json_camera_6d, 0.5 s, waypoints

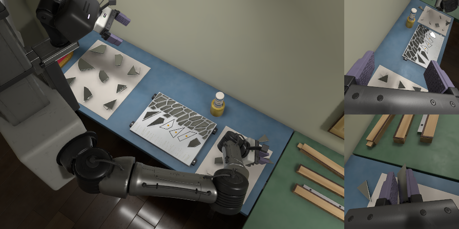R 360 172 1323, 83 36 41, -15 87 -47, 19. L -193 -320 1292, 80 43 41, -23 86 -46, 94. Base. Camera 1323, -1 -48 -88
{"right": {"position": [0.360, 0.172, 1.323], "rotation": [0.532, -0.329, -0.780, -0.148, 0.871, -0.469], "gripper": 0.019}, "left": {"position": [-0.193, -0.320, 1.292], "rotation": [0.548, -0.277, -0.789, -0.228, 0.859, -0.459], "gripper": 0.094}, "base": [0.000, 0.000, 0.000]}

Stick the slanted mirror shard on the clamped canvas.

{"right": {"position": [0.186, 0.104, 1.350], "rotation": [0.524, -0.502, -0.688, 0.211, 0.859, -0.466], "gripper": 0.014}, "left": {"position": [-0.193, -0.320, 1.293], "rotation": [0.549, -0.276, -0.789, -0.227, 0.859, -0.459], "gripper": 0.094}, "base": [0.000, 0.000, 0.000]}
